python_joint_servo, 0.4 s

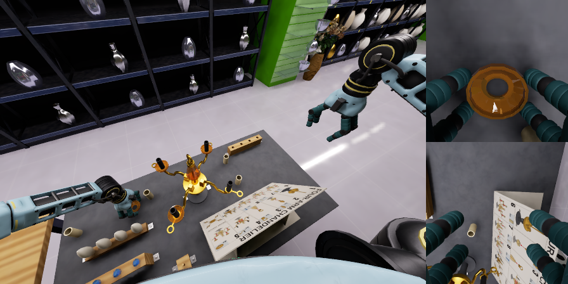R joints 69 86 -52 107 -86 107 1, 399 -432 400, 0 0 -100, -94 -34 0, 58, tips 18 -37 131, 19 37 131, -19 37 131, -19 -37 131. L joints 67 58 -114 93 -110 48 41, 392 321 19, 0 0 -100, 100 -7 0, 46, tips 19 32 131, 19 -31 131, -19 -30 131, -19 30 131. Torso joints 820. Base. Head -10 50. Camera 129 -14 736, 63 -11 -77, -17 -98 0
right.servo_j([1.211, 1.503, -0.907, 1.861, -1.503, 1.863, 0.014])
right.gripper.move(0.058)
right.move_thumb(0.018, -0.037, 0.131)
right.move_index(0.019, 0.037, 0.131)
right.move_middle(-0.019, 0.037, 0.131)
right.move_ring(-0.019, -0.037, 0.131)
left.servo_j([1.164, 1.020, -1.998, 1.627, -1.914, 0.833, 0.718])
left.gripper.move(0.046)
left.move_thumb(0.019, 0.032, 0.131)
left.move_index(0.019, -0.031, 0.131)
left.move_middle(-0.019, -0.030, 0.131)
left.move_ring(-0.019, 0.030, 0.131)
torso.move(0.820)
base.move(0.000, 0.000, 0.000)
head.move(-0.174, 0.874)

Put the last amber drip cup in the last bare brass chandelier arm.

right.servo_j([1.211, 1.504, -0.907, 1.862, -1.502, 1.862, 0.014])
right.move_thumb(0.018, -0.038, 0.131)
right.move_middle(-0.019, 0.038, 0.131)
right.move_ring(-0.019, -0.038, 0.131)
left.servo_j([1.190, 1.051, -1.992, 1.673, -1.915, 0.863, 0.721])
left.gripper.move(0.028)
left.move_thumb(0.019, 0.021, 0.129)
left.move_index(0.019, -0.016, 0.128)
left.move_middle(-0.019, -0.016, 0.128)
left.move_ring(-0.019, 0.017, 0.129)
